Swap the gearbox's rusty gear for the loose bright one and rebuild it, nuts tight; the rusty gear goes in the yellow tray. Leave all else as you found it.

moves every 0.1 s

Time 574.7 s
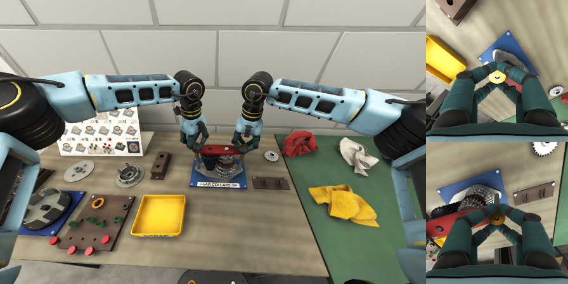C546 R527600342500600500597500478000t519493629i519509631m481505630r481493630e588545296 L481600344500600500561500579000t519506629i519495631m481493630r481507630e422534297 E498545

R499498500501428500500 L501498500500428500500
R499499500501428500500 L500498500500428500500
R499499500500428501500 L500498500501429500500
R499499500500427500500 L500498500501429500500
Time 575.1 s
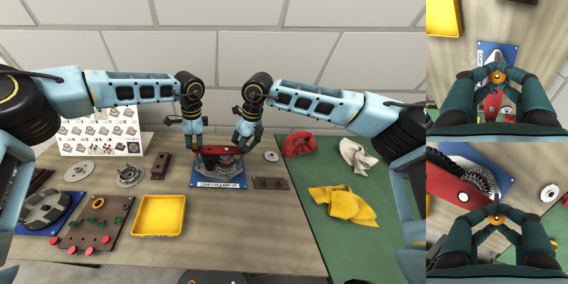C546 R527600342500600500582500557000t519493629i519509631m481505630r481493630e588547296 L481600344500600500484500599000t519506629i519495631m481493630r481507630e424531296 E498545

R499498499500427500500 L500498500501429500500
R499498499500427500500e499502501 L500498500500429500500e510488496
R499499499500428500500 L500498499500429500500
R499499499500428500500 L500498500501428500500
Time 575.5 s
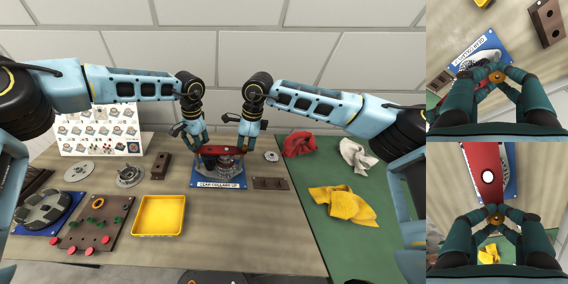C546 R527600342500600500513500599000t519493629i519508631m481505630r481492630e588548296 L481600344500600500417500556000t519506629i519495631m481494630r481507630e426527294 E498545

R499498498500428500500 L500498499501428500500
R499498498500428500500 L499498499501429500500
R499499498500440500500 L499498499500441500500
R499499498500462500500 L499498499500463500500
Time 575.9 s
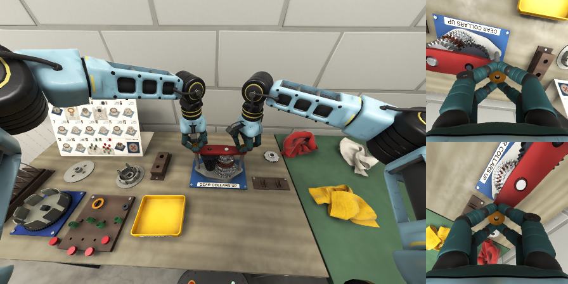C546 R526600342500600500438500578000t520493629i519509631m481505630r481493630e588549296 L481600344500600500402500480000t519506629i519496630m481494629r481506630e429523292 E498545

hold
hold
Rt499504498i500488494m500491495r500509496 Lt499496499i500510495m500507497r500491496
Rt499503499i500490496m500493497r500507497
